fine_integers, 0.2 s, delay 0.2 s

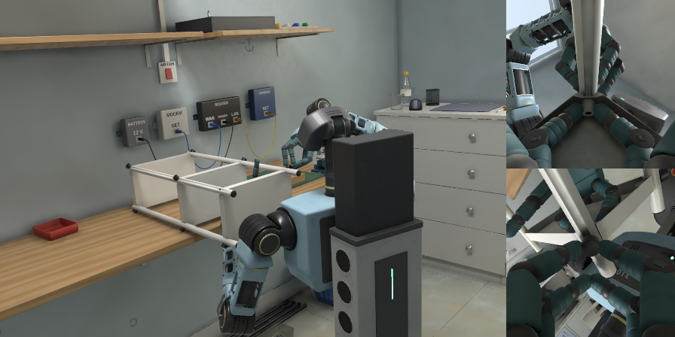R 286 -4 999, -27 69 -68, -25 -73 -64, 11, tips 18 -14 130, 19 14 130, -19 5 128, -19 -6 128. L 314 33 960, -21 -70 68, -19 71 68, 112, tips 19 92 115, 19 -92 115, -19 -14 131, -19 10 131. Base. Camera -992 760 1346, 87 -43 -23, -45 -89 -8
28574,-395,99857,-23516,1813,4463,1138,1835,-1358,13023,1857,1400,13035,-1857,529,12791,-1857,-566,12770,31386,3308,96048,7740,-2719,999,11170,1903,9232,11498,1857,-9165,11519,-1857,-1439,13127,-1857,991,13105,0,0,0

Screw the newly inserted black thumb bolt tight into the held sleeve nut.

29945,671,100543,-19608,14819,9011,0,1907,12,12441,1857,-775,12035,-1857,-836,12080,-1857,797,12062,31481,3296,96009,7742,-2719,1004,11170,1902,9236,11496,1857,-9184,11502,-1857,-266,12680,-1857,-251,12529,16,-17,0
